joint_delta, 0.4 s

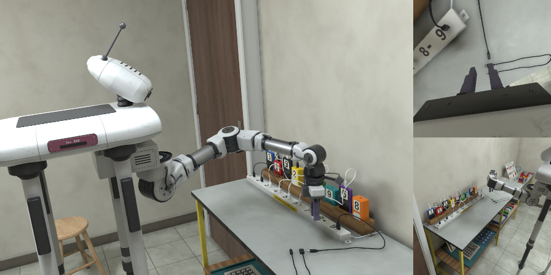R joints -22 104 95 90 -105 -86 -44, 748 -217 135, -1 0 -100, -38 -92 1, 27. Torso joints 613. Base. Camera -45 -1393 822, 32 91 -26, 93 -35 -10

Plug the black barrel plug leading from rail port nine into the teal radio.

R641428570291405343600500 T498
